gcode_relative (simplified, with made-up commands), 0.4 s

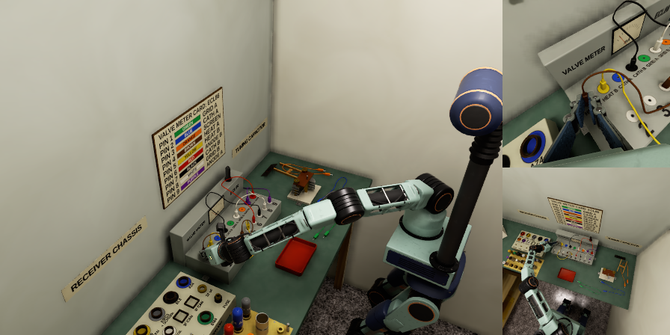R 661 447 95, 73 -24 -65, -31 -95 0, 11. Base. Camera -104 1265 1226, 47 -68 -56, -83 -56 0

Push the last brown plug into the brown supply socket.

G91 G1 X-0.4 Y0.0 Z0.8 A0.0 B0.0 C0.0 S22.8
